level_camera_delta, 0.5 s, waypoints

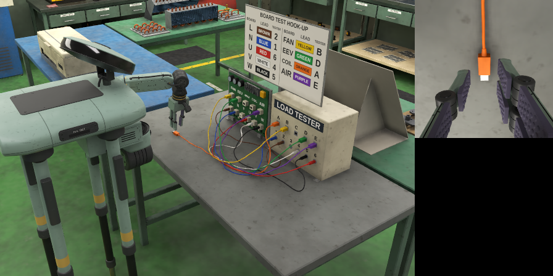R -162 984 1909, -12 98 15, -78 0 -62, 30. Base. Camera 1900, -1 49 87, 100 2 0

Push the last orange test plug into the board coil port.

R500542500500498500496 B500500500
